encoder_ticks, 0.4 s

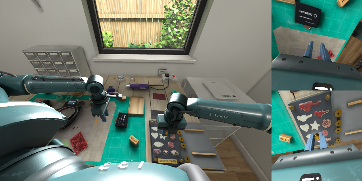R joints 88 12 -105 100 -94 76 64, 376 14 83, -1 -2 -100, 42 -91 1, 17. L joints 74 84 -89 133 80 -82 -17, 300 323 112, -2 1 -100, -92 -38 2, 24. Torso joints 460. Base. Head 28 40. Camera 105 40 548, 68 35 -64, 46 -89 0
3049,2181,853,3190,978,2914,2781,17,2895,3005,1039,3566,2955,1115,1850,24,460,0,0,2048,2362,2503

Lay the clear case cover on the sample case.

3042,2179,847,3191,965,2905,2788,10,2895,3006,1040,3566,2956,1115,1850,24,460,0,0,2048,2360,2503
